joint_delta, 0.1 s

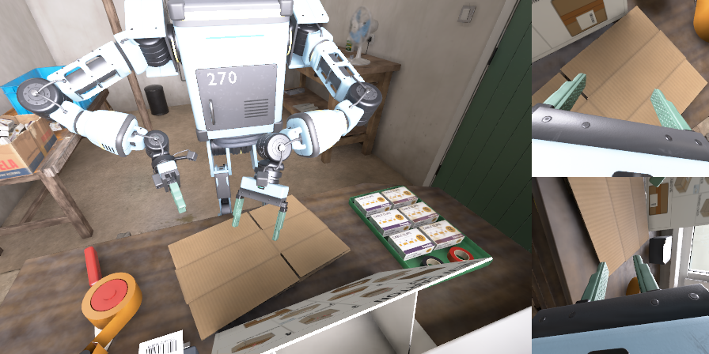R joints 63 66 -104 132 -19 -53 3, 382 -222 102, 77 26 -58, 55 18 82, 40. L joints 75 17 -87 90 41 -58 45, 521 -33 113, 46 -34 -82, -59 -80 0, 101. Torso joints 502. Base. Camera 944 -89 586, -79 16 -59, 22 98 -2

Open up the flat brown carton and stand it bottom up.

R489483501463486517516500 L491489487466498530490500 B500500500
